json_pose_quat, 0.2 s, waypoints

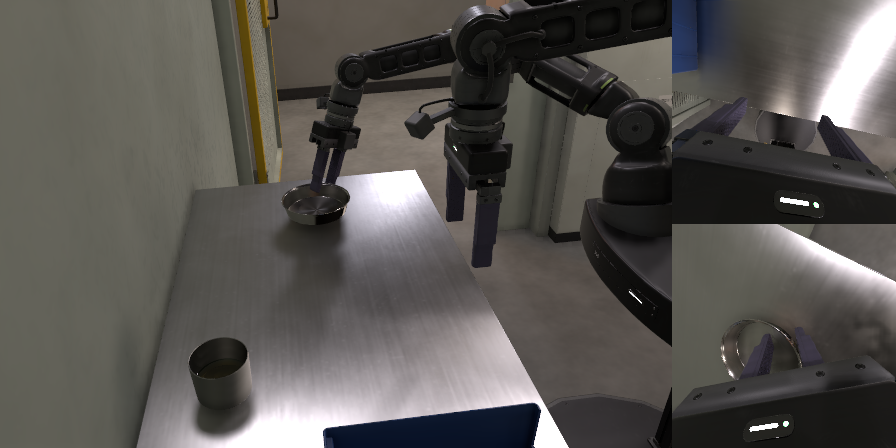R 680 -376 940, 31 14 -94, -72 -61 -33, 36. L 515 136 1098, 0 0 -100, 0 -100 0, 110. Camera 749 789 1514, -7 -86 -50, -99 11 -5
{"right": {"position": [0.680, -0.376, 0.940], "rotation": [0.133, -0.890, 0.423, -0.109], "gripper": 0.036}, "left": {"position": [0.515, 0.136, 1.098], "rotation": [0.001, -1.000, 0.000, 0.000], "gripper": 0.110}}

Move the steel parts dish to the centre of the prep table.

{"right": {"position": [0.673, -0.373, 0.947], "rotation": [0.132, -0.890, 0.423, -0.109]}, "left": {"rotation": [0.000, -1.000, 0.000, 0.000]}}
